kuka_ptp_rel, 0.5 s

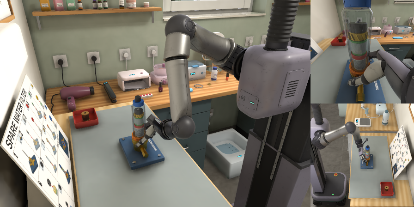R joints 122 -4 32 111 91 83 47, 464 -126 72, 69 -30 -66, -39 -92 0, 69, tips 13 -2 105, 20 80 106, 5 80 105, -8 35 49. Torso joints 790. Base. Camera 652 501 533, -33 -83 -45, -93 37 -1

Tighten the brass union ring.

PTP_REL {A1 7.38, A2 7.65, A3 -24.33, A4 17.89, A5 -69.83, A6 -13.40, A7 6.60}
GRIP(71.2)
SET_ring({ring_x 0.0, ring_y -0.9, ring_z 2.9})
